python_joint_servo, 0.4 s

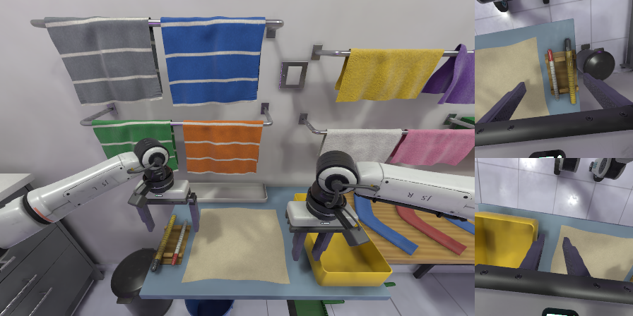R joints 86 45 -89 113 -93 90 -112, 413 -174 128, 0 0 -100, 0 100 0, 40. L joints 70 35 -68 89 -107 99 -132, 510 194 109, 0 0 -100, 1 100 0, 128. Torso joints 382. Base. Head 0 32. Camera 160 0 573, 85 0 -53, 0 -100 0
right.servo_j([1.501, 0.781, -1.552, 1.975, -1.629, 1.562, -1.948])
right.gripper.move(0.040)
left.servo_j([1.219, 0.619, -1.182, 1.556, -1.863, 1.733, -2.299])
left.gripper.move(0.128)
torso.move(0.382)
base.move(0.000, 0.000, 0.000)
head.move(-0.001, 0.557)

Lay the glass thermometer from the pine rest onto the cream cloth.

left.servo_j([1.213, 0.617, -1.186, 1.548, -1.869, 1.724, -2.302])
left.gripper.move(0.088)
